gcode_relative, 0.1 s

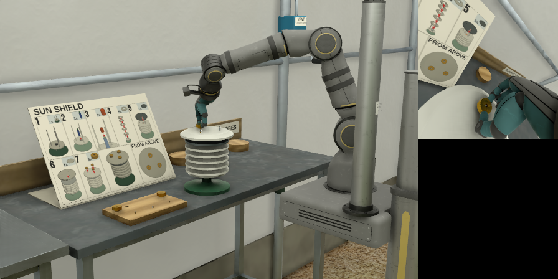R 464 199 1026, -1 0 -100, 84 -55 -1, 11, tips 13 22 91, 15 54 92, 6 37 53. Base. Camera -686 1350 1355, 68 -70 -22, -72 -70 0

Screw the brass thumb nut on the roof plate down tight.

G91 G1 X-0.7 Y0.5 Z0.1 A0.1 B-0.2 C-11.2 S8.2
M100 (thumb) -0.2 -2.1 1.1
M100 (index) -0.5 3.4 1.1
